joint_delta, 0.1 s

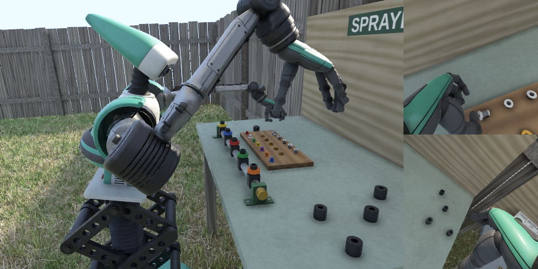R joints 133 80 -74 102 -89 99 -159, 453 -398 356, 1 0 -100, 100 0 1, 96, tips 15 -12 123, 21 106 124, 4 106 125, -13 107 122, -28 104 102. L joints 101 53 -90 50 109 -52 0, 704 411 86, 2 -33 -94, -100 -6 0, 21, tips 17 -21 106, 17 -72 108, 6 -44 74, -10 -40 66, -21 -39 60. Torso joints 179. Base. Camera 190 -925 485, 9 95 -31, 99 -11 -5

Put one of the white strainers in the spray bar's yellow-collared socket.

Rt500500500i500500500 L435502550471584505432500t500500500i500499500m500500501r499500500l501500500 B500500500
